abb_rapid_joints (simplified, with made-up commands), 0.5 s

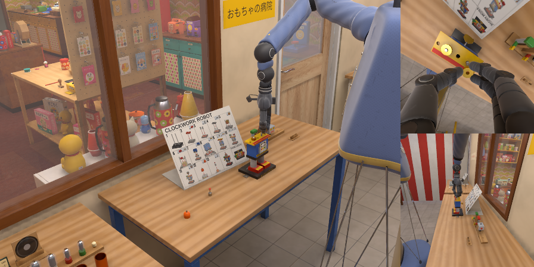R joints 107 49 -127 129 -64 -7 -117, 561 -269 222, 1 0 -100, 22 -98 0, 13, tips 0 -20 176, 15 13 178, -15 18 177. Torso joints 890. Base. Camera 20 1373 1000, 43 -80 -42, -89 -46 -5
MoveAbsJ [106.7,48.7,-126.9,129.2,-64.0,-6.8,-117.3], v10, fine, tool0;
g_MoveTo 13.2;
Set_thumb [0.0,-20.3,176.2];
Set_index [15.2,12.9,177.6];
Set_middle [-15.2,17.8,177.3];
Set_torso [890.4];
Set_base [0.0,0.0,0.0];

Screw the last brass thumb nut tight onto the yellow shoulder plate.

MoveAbsJ [106.5,48.3,-126.7,128.8,-64.1,-6.6,-117.2], v10, fine, tool0;
g_MoveTo 0.0;
Set_thumb [0.0,-13.8,174.0];
Set_index [15.2,7.9,175.6];
Set_middle [-15.2,12.6,175.4];
Set_base [0.1,0.1,0.0];
